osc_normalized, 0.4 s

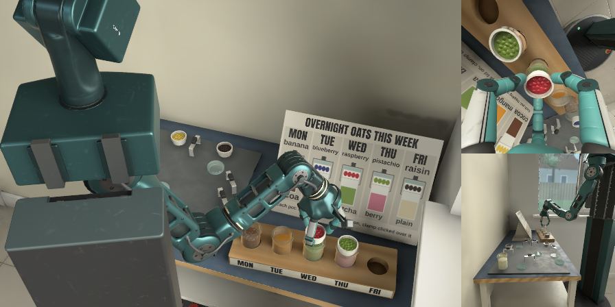R 215 -431 933, 0 0 -100, 1 100 0, 47, tips 0 -31 152, 29 17 152, -27 16 152. Base. Camera -588 -162 2012, 71 -5 -70, -9 -100 -2

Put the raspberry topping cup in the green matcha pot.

[0.007, -0.001, -0.016, 0.000, 0.000, 0.000, 0.56, 0.000, 0.000, 0.000, 0.000, 0.000, 0.000, 0.000, 0.000, 0.000, 0.000, 0.000, 0.000]
